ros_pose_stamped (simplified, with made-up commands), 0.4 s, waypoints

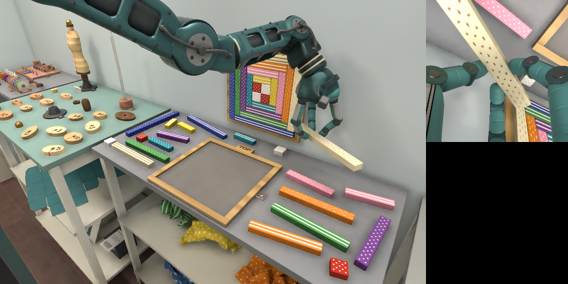R 667 35 137, 9 -3 -100, -46 89 -6, 26, tips 0 -20 151, 21 12 152, -17 10 151. Base. Camera 215 -421 472, 31 80 -52, 93 -38 -3
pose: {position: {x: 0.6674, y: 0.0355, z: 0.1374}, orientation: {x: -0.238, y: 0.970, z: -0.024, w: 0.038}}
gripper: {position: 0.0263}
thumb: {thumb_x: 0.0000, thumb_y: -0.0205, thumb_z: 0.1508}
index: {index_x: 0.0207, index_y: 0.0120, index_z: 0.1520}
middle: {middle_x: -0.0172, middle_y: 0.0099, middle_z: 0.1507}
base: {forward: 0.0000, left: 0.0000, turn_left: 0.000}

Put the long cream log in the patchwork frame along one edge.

pose: {position: {x: 0.6106, y: 0.0475, z: 0.1014}, orientation: {x: -0.011, y: 0.998, z: -0.046, w: 0.041}}
gripper: {position: 0.0114}
thumb: {thumb_x: 0.0000, thumb_y: -0.0133, thumb_z: 0.1477}
index: {index_x: 0.0075, index_y: 0.0044, index_z: 0.1458}
middle: {middle_x: -0.0070, middle_y: 0.0036, middle_z: 0.1455}
base: {forward: 0.0007, left: 0.0000, turn_left: 0.000}
